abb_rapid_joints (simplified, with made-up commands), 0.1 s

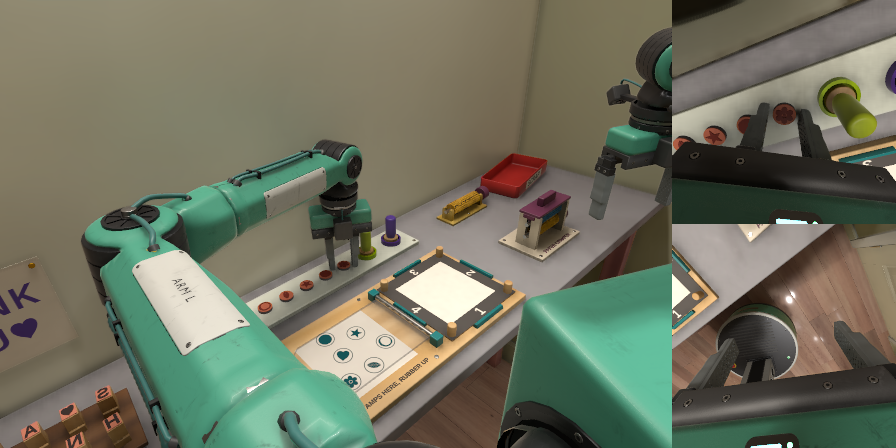R joints 104 61 -87 122 -76 99 -117, 465 -275 177, 0 0 -100, 0 -100 0, 110. L joints 89 27 -94 79 90 -86 46, 681 135 24, 0 0 -100, -10 -99 0, 34. Torso joints 509. Camera 2 282 518, 84 -17 -51, -24 -97 -7
T_ROB_R: MoveAbsJ [104.3,60.6,-86.8,122.0,-75.7,99.4,-117.3], v10, fine, tool0;
T_ROB_R: g_MoveTo 110.0;
T_ROB_L: MoveAbsJ [89.2,27.0,-93.8,79.3,89.7,-85.8,46.5], v10, fine, tool0;
T_ROB_L: g_MoveTo 33.7;
Set_torso [508.7];

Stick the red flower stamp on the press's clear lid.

T_ROB_L: MoveAbsJ [89.2,27.0,-93.8,79.3,89.8,-85.8,46.5], v10, fine, tool0;
T_ROB_L: g_MoveTo 23.7;
